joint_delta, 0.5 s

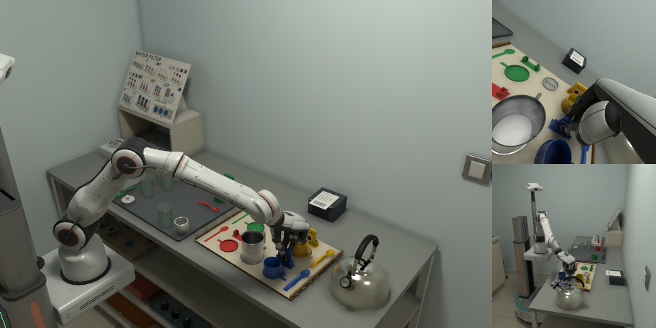R joints 57 33 82 28 57 -94, 535 -506 77, 4 0 -100, 100 -5 4, 3, tips 22 53 176, 34 77 178, 9 78 178, -15 61 79, -32 60 72. Torso joints 459. Base. Camera -514 -1250 1113, 66 58 -48, 66 -75 -1

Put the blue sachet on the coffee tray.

R500501500500500500507t500497500i500504500m500503500r500500500l501500500 B500500500
